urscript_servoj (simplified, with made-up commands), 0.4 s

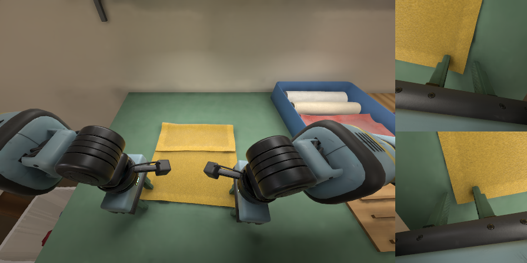R joints 107 35 -80 139 76 -96 16, 339 -95 15, 7 10 -99, 99 -8 6, 40. L joints 118 45 -91 138 81 -84 -1, 354 135 15, 5 -11 -99, -100 7 -5, 39. Torso joints 315. Base. Head 0 48. Camera 221 0 414, 67 0 -74, 0 -100 0
right: servoj([1.8611, 0.6060, -1.3987, 2.4173, 1.3327, -1.6685, 0.2736])
right: rq_move(161)
left: servoj([2.0607, 0.7842, -1.5852, 2.4171, 1.4210, -1.4639, -0.0119])
left: rq_move(165)
set_torso([0.315])
set_base([0.000, 0.000, 0.0000])
set_head([0.0001, 0.8367])

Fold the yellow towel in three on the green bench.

right: servoj([1.8586, 0.6075, -1.4001, 2.4053, 1.3306, -1.6648, 0.2612])
right: rq_move(181)
left: servoj([2.0571, 0.7840, -1.5871, 2.4078, 1.4174, -1.4610, -0.0198])
left: rq_move(180)
